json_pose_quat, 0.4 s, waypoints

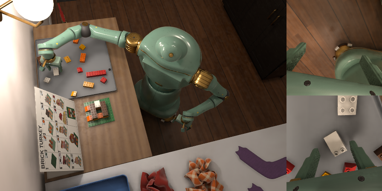R 517 -596 847, 0 1 -100, 39 -92 -1, 61. L 286 292 495, 1 0 -100, -1 -100 0, 110. Base. Camera 962 141 2122, -41 -12 -90, -48 87 11
{"right": {"position": [0.517, -0.596, 0.847], "rotation": [0.003, -0.980, -0.200, 0.000], "gripper": 0.061}, "left": {"position": [0.286, 0.292, 0.495], "rotation": [0.001, -1.000, 0.005, -0.004], "gripper": 0.110}, "base": [0.000, 0.000, 0.000]}

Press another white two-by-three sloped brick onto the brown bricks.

{"right": {"position": [0.517, -0.596, 0.850], "rotation": [0.003, -0.998, 0.070, -0.001]}}
